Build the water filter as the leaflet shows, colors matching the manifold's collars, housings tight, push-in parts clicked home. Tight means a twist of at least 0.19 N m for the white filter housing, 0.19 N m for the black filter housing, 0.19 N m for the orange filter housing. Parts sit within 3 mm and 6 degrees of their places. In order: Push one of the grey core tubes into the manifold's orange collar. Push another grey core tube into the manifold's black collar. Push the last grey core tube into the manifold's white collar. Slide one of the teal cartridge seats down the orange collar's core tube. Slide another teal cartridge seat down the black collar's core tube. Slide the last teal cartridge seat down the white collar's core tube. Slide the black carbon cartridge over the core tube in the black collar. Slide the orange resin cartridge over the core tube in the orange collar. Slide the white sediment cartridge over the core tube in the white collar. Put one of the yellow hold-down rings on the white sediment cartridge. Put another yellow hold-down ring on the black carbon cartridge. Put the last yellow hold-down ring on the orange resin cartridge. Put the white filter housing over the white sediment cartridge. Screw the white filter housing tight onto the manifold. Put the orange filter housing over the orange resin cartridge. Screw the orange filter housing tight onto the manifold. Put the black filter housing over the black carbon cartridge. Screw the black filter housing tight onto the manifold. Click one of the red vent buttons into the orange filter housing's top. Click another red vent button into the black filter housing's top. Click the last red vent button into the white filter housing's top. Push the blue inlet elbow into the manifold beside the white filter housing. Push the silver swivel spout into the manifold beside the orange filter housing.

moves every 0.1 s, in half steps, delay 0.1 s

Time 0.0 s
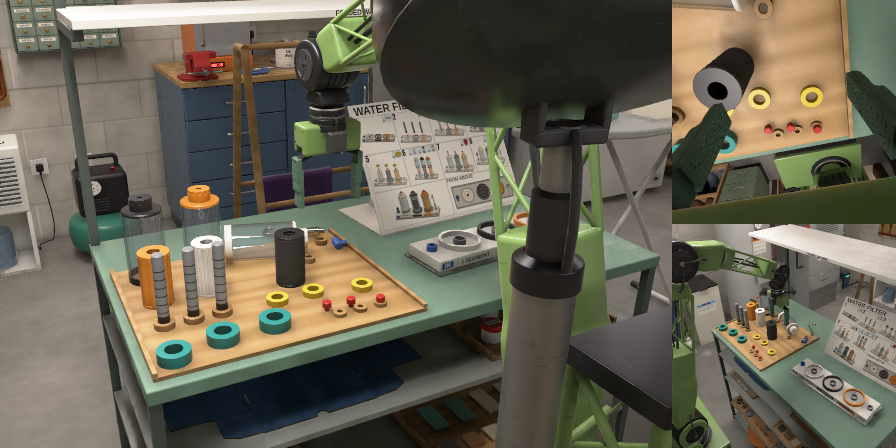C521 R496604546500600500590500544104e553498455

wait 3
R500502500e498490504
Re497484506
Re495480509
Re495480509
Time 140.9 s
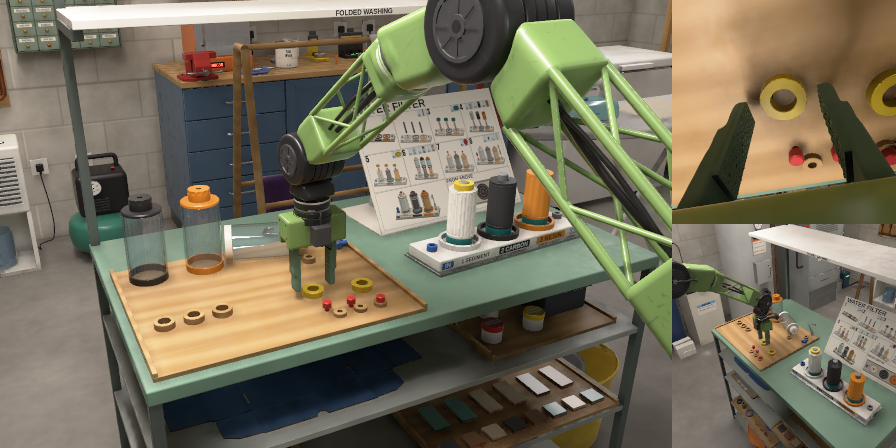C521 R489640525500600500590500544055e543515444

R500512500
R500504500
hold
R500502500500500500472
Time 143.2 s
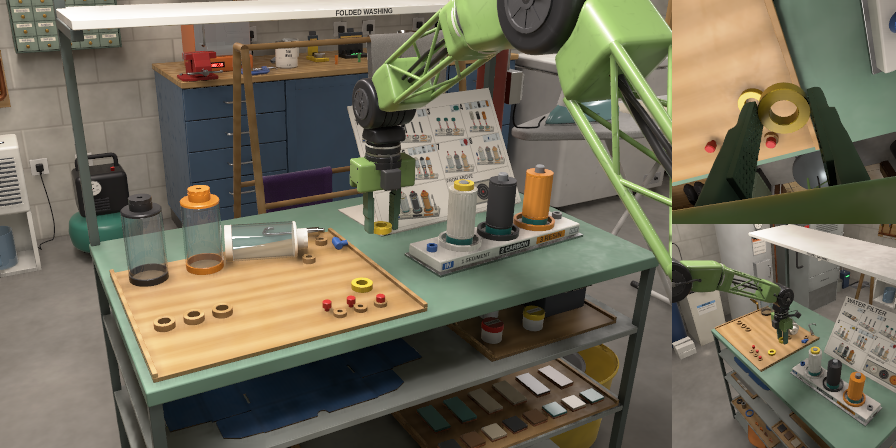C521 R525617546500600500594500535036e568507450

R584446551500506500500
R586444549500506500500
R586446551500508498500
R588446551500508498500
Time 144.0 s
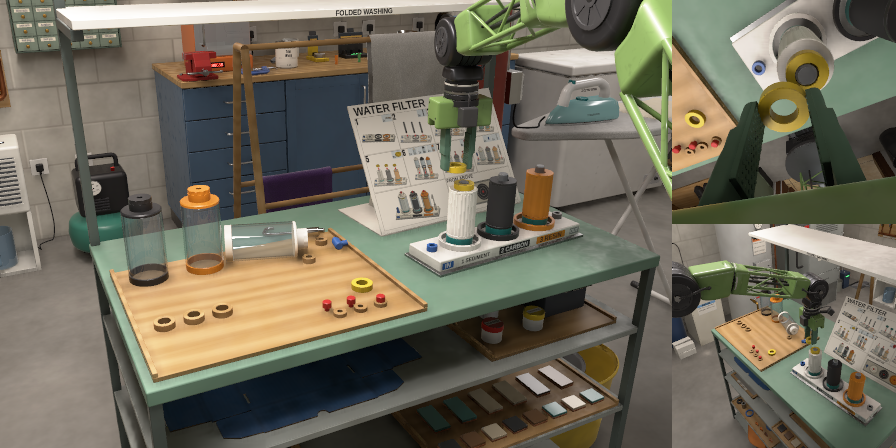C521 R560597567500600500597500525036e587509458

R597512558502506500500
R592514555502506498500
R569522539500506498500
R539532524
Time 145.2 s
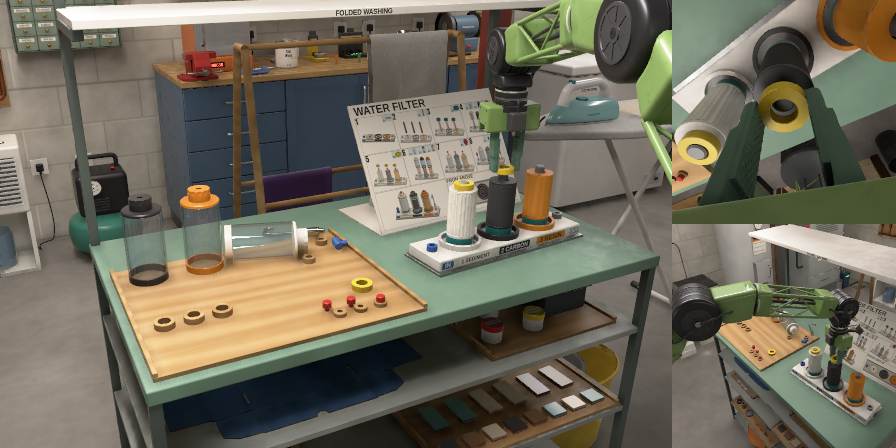C521 R586604582500600500598500519036e600520470

R500516500
R500516500
hold
hold
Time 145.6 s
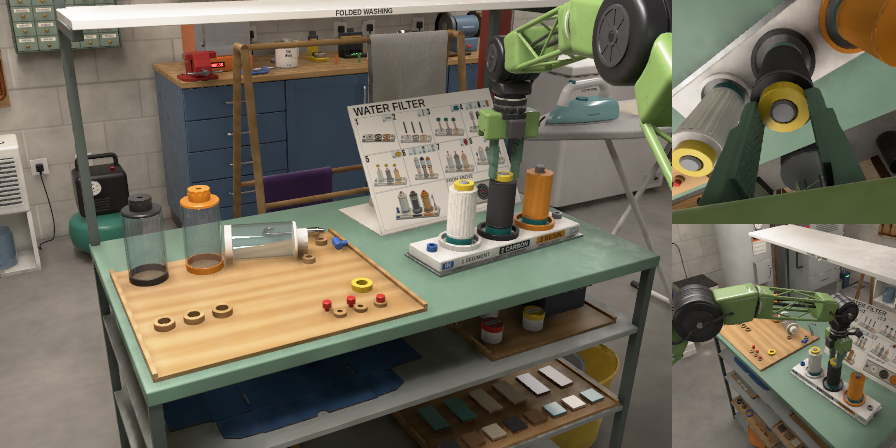C521 R586608582500600500598500519036e600521470

hold
R500502500500500500516
hold
hold
hold
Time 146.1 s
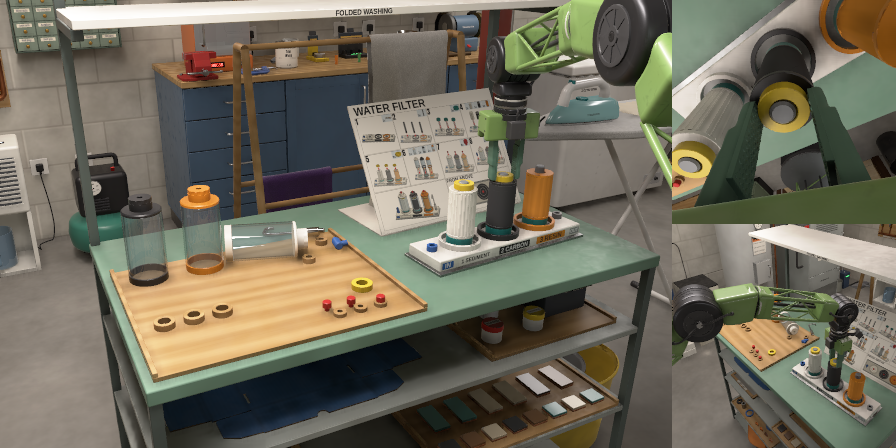C521 R586608582500600500598500519045e600521470

hold
hold
R500490500
R500468500
R485450492500498500504
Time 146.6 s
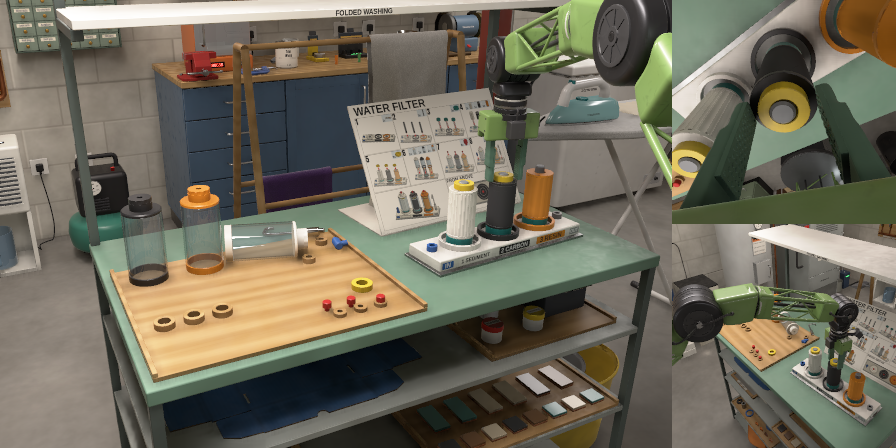C521 R586607582500600500598500519052e600520470

R461442474500496500500
R437448456500494500500
R424456446500494500500
R415474443500492500500
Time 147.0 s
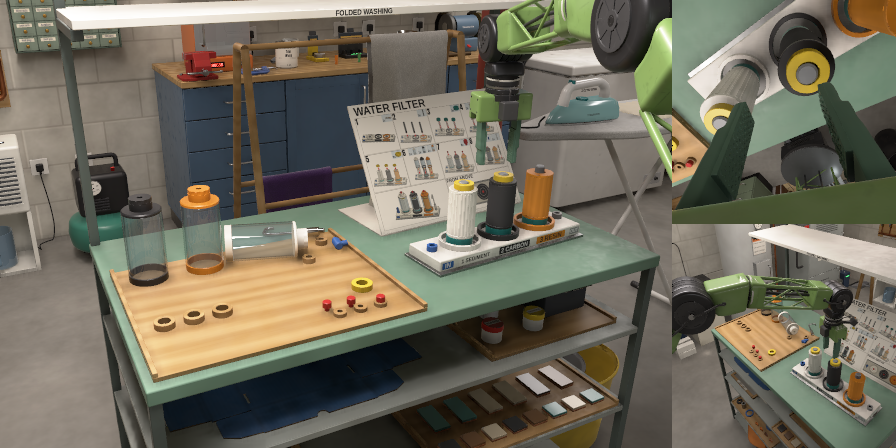C521 R576595576500600500598500522056e594512462

R413498443500492500500
R415520441498492500500
R417534442498492500500
R420544444500492500500
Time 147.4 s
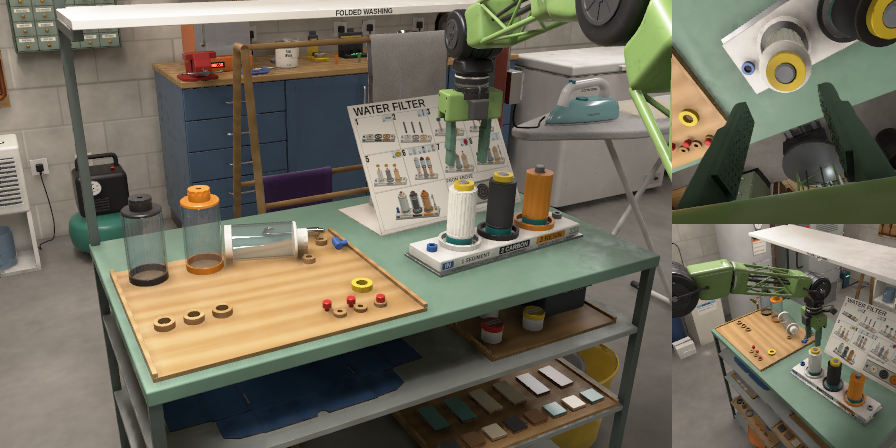C521 R560595565500600500596500527056e587506455

R422552448500492500500
R424556448500492500500
R426560450500492500500
R426560450498492502500
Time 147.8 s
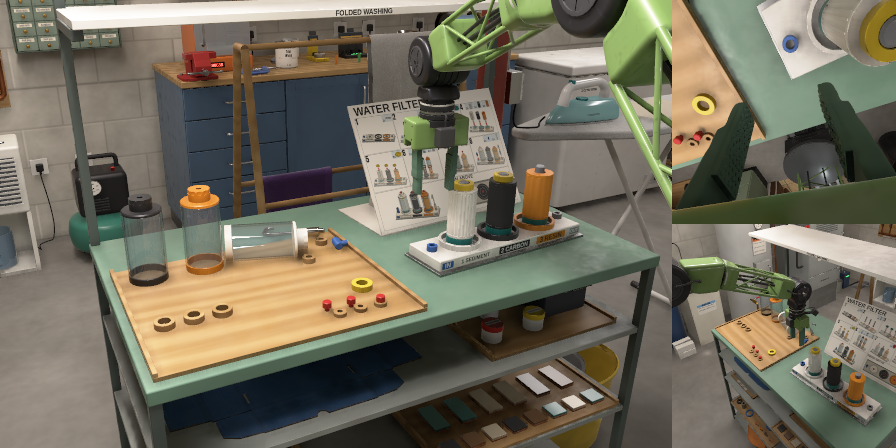C521 R541608552501600500594499533056e575503449

R428562449498492502500
R428562449500492500500
R426560450500492500500
R428560451500494500500
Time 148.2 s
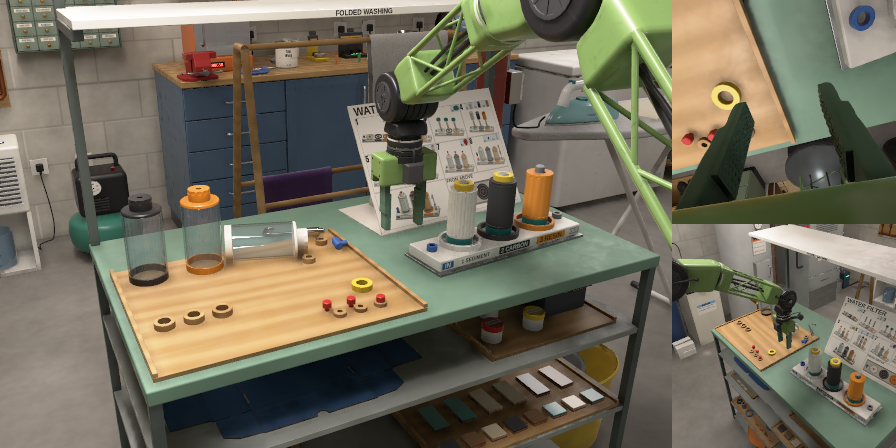C521 R528619542500600500592500538056e568504447

R431562453500494500500
R441558460500494500500
R463552476
R483536488500498502500
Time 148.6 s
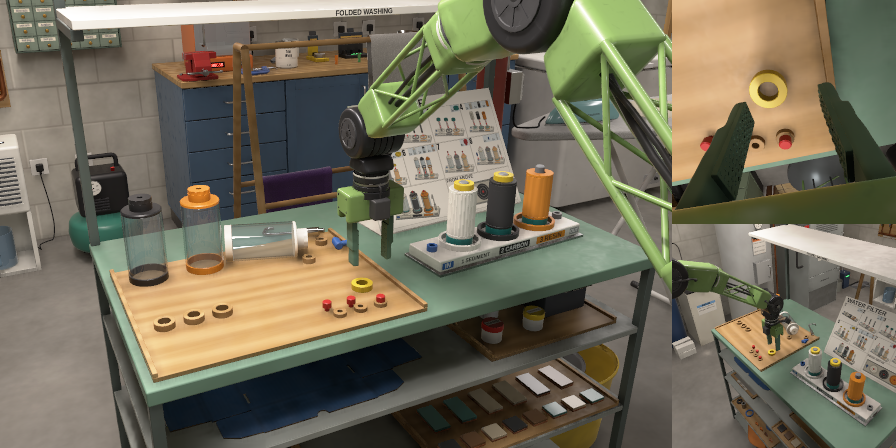C521 R513632533501600500590499543056e558507446

R493516495
hold
hold
hold
